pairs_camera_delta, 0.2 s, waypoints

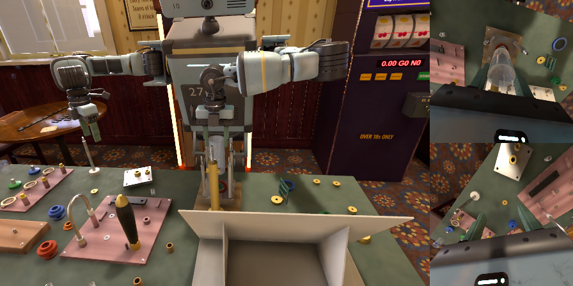R -450 -28 844, 4 88 48, 78 27 -57, 70. L 5 -2 750, 4 88 48, 99 2 -12, 51. Base. Camera 1346, -5 -88 -47

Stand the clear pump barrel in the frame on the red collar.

R: position x=+0 y=+0 z=+0 | L: position x=-1 y=+35 z=+22 rotation rx=-0.1 ry=+0.4 rz=+0.7 grip=-10
